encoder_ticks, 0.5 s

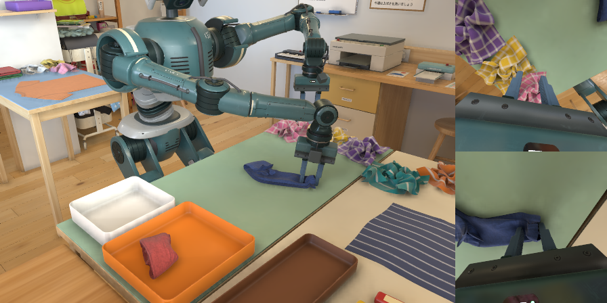R joints 77 -14 -88 31 -99 88 -73, 539 56 15, -9 -5 -99, 87 47 -11, 31. L joints 120 62 -123 119 99 -78 2, 388 273 136, 0 0 -100, -77 -64 0, 35. Torso joints 298. Base. Camera 1040 -816 565, -62 66 -42, 73 69 -1
2924,1884,1050,2396,918,3046,1217,31,3413,2752,644,3406,3176,1162,2070,35,298,0,0,2048

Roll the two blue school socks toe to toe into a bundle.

2921,1887,1047,2407,918,3052,1224,23,3413,2751,644,3405,3177,1161,2069,35,298,0,0,2048
